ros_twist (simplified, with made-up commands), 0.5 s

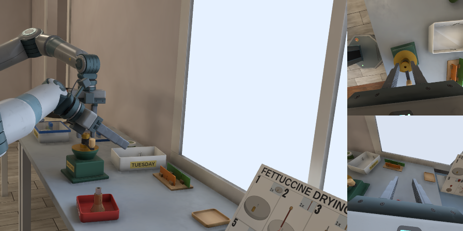R 686 -222 206, 79 20 -57, 25 -97 0, 50. L 619 61 160, 0 0 -100, 99 12 0, 40. Base. Camera 437 -1352 514, 34 92 -18, 94 -33 7

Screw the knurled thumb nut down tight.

right_twist: {linear: {x: 0.000, y: 0.000, z: 0.000}, angular: {x: 0.00, y: 0.00, z: 0.00}}
right_gripper: {position: 0.050}
left_twist: {linear: {x: -0.001, y: -0.001, z: 0.001}, angular: {x: 0.00, y: 0.00, z: -0.11}}
left_gripper: {position: 0.000}
cmd_vel: {linear: {x: 0.000, y: 0.000}, angular: {z: 0.000}}
